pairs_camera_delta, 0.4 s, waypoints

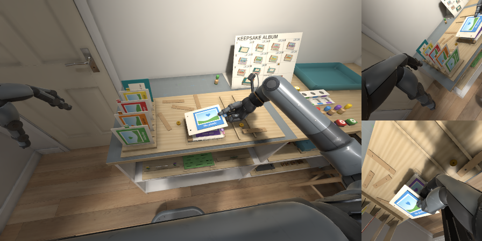R 181 -25 607, -95 28 11, 25 53 81, 0, tips 17 39 122, 24 55 124, 6 54 124, -14 42 57. L -336 4 334, -1 62 79, -21 77 -60, 96, tips 17 13 122, 29 -106 123, 6 -107 125, -18 -107 121. Base. Head -8 52. Camera 572, 0 -62 -79

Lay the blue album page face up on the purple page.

R: position x=+0 y=+1 z=+2 rotation rx=+0.0 ry=-0.1 rz=+0.1 thumb thumb_x=+3 thumb_y=+24 thumb_z=-12 index index_x=-1 index_y=-14 index_z=-7 middle middle_x=+0 middle_y=-12 middle_z=-7 ring ring_x=+0 ring_y=+0 ring_z=+0 | L: position x=+0 y=-1 z=-1 thumb thumb_x=+0 thumb_y=+0 thumb_z=+0 index index_x=+0 index_y=+0 index_z=+0 middle middle_x=+0 middle_y=+0 middle_z=+0 ring ring_x=+0 ring_y=+0 ring_z=+0 | base forward=+0 left=+0 turn_left=+0.0
